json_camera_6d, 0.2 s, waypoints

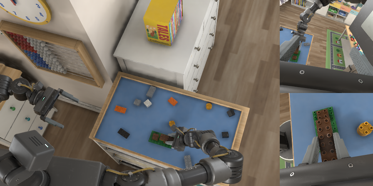R 151 236 1583, -50 13 86, 35 -87 34, 31. L -280 78 1217, 90 44 -3, -41 81 -42, 110. Camera 1615, -15 -41 -90
{"right": {"position": [0.151, 0.236, 1.583], "rotation": [-0.794, -0.469, -0.387, 0.351, -0.873, 0.339], "gripper": 0.031}, "left": {"position": [-0.280, 0.078, 1.217], "rotation": [0.162, -0.392, -0.905, -0.408, 0.809, -0.424], "gripper": 0.110}}

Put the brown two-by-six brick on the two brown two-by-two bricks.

{"right": {"position": [0.146, 0.235, 1.584], "rotation": [-0.795, -0.466, -0.388, 0.347, -0.874, 0.339], "gripper": 0.000}, "left": {"position": [-0.280, 0.078, 1.217], "rotation": [0.162, -0.391, -0.906, -0.408, 0.809, -0.423], "gripper": 0.110}}
